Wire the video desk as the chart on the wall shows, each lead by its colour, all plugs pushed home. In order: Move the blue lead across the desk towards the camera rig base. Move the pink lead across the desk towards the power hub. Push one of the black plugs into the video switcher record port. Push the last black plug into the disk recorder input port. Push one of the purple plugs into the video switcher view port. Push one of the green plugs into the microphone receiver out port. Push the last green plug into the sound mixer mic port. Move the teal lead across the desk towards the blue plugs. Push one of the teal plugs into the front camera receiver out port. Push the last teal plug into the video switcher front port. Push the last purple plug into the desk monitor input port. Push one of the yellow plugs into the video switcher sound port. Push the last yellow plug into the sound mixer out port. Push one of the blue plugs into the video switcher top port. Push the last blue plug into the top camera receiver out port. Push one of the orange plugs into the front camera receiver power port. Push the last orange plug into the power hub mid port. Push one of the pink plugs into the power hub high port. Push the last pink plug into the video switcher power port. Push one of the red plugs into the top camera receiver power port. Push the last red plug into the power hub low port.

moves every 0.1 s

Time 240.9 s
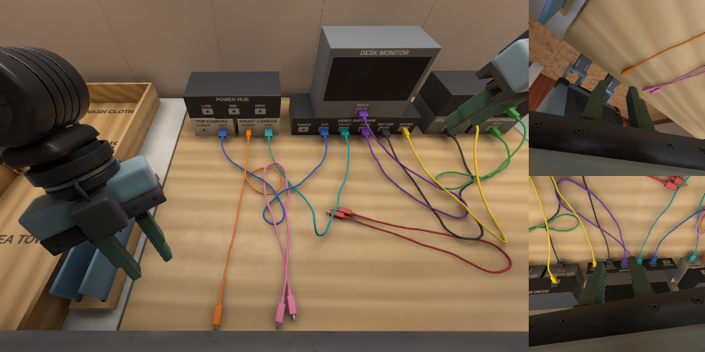C553 R581557316493595530402500479032e638523247 L466577269523589461587500550029e378539275 E500553

R547487485496497499500 L524511481497530499500e540508534
R536490489497498499500 L523512482497530499500e544508532
R524494493498499499500 L523513483498528500500
R512497496498499499500 L519515486498523500500
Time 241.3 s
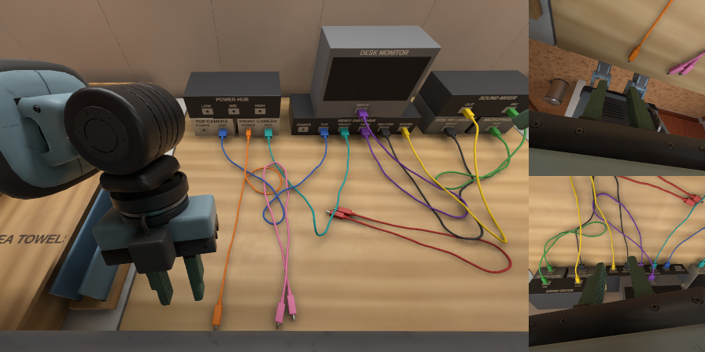C553 R597553311493596526403500476032e642526238 L476583260503587451600500507029e397543289 E500553

L514517490498517500500
L507520495499510500500
L502519498
L500512500
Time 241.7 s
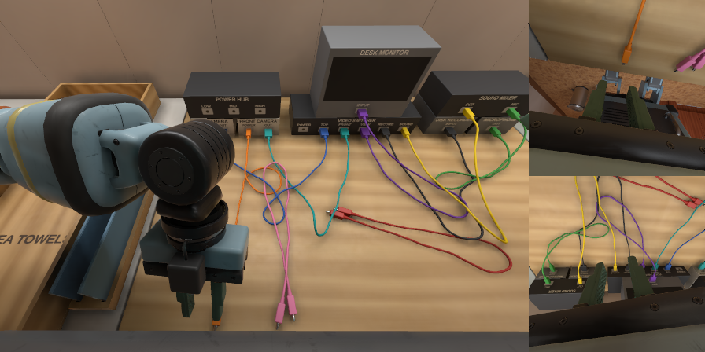C553 R598553311494597525403500475032e642526238 L480591257494586450599500490029e406549292 E500553

hold
L500500500
hold
L500501500
L502508501500499500500
